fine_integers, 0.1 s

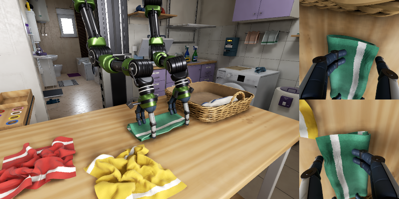R 599 -123 925, -22 -1 -98, -97 -6 22, 73, tips 0 -75 146, 12 15 147, -12 16 147. L 588 61 924, -22 -2 -97, 97 9 -22, 73, tips 0 75 145, 12 -14 146, -12 -16 146. Base. Camera 1112 -398 1263, -80 47 -36, 51 86 0
59936,-12348,92483,21686,-20331,-2259,7271,0,-7456,14596,1151,1487,14698,-1152,1562,14681,58770,6122,92418,-20036,-22076,2511,7332,0,7543,14548,1152,-1447,14584,-1151,-1552,14638,0,0,0

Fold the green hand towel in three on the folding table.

59507,-12376,92454,21687,-20332,-2258,7296,0,-7411,14629,1152,1584,14681,-1152,1593,14737,58235,6118,92441,-20034,-22075,2511,7350,0,7532,14502,1152,-1535,14629,-1151,-1579,14689,5,-10,-1
